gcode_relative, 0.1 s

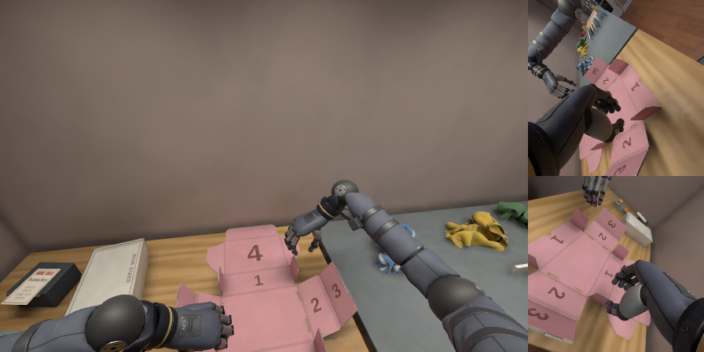R 563 -234 159, -1 2 -100, 5 100 2, 36, tips 15 23 124, 21 73 125, 4 75 125, -12 76 122, -28 78 109. L 373 56 148, 24 -2 -97, 5 100 -1, 19, tips 17 -35 121, 21 -66 124, 4 -71 124, -12 -76 122, -28 -77 109. Base. Head -12 30. Camera 139 -18 687, 85 -18 -50, -21 -98 0

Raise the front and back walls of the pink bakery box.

T1 G91 G1 X4.0 Y3.4 Z-10.6 A-0.4 B0.0 C0.0 S41.4
T2 G91 G1 X-2.6 Y-2.2 Z-8.4 A-0.1 B-2.4 C0.0 S41.8
